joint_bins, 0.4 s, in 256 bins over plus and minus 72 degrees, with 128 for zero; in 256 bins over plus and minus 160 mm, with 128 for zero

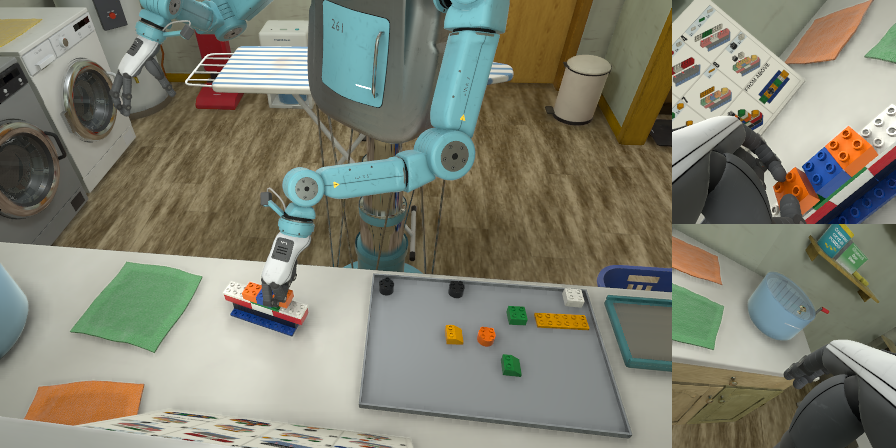R joints 30 45 -18 116 38 -89 30, 476 -308 282, 0 0 -100, 100 0 0, 96, tips 15 -12 123, 21 106 124, 4 106 125. L joints 26 15 -31 81 -5 -73 56, 527 218 76, 0 0 -100, -90 -43 0, 9, tips 17 -30 106, 18 -62 108, 6 -45 63. Torso joints 509. Base. Camera 823 729 794, -48 -56 -68, -73 68 -5

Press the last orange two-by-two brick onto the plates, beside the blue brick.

128 128 128 128 128 128 128 255 128 128 128 128 128 128 128 128 128 130 128 126 124 129 130 130 14 128 128 128 128 128 128 128 128 128 128 128 128 128
